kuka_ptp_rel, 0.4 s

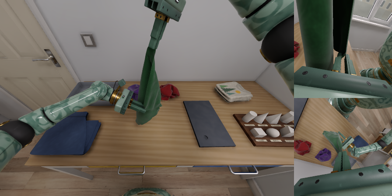R joints 113 13 -67 68 163 -137 -111, 482 -21 489, -12 30 -95, -74 60 29, 2. L joints 60 38 -65 96 141 -65 -52, 443 16 218, -19 -91 -37, -98 20 1, 12. Torso joints 340. Base. Head 0 46. Camera 146 0 598, 70 0 -72, 0 -100 0

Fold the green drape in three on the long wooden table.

R: GRIP(0.0)
L: PTP_REL {A1 -0.02, A2 -0.14, A3 -0.05, A4 0.01, A5 -0.18, A6 0.14, A7 0.06}
L: GRIP(8.8)
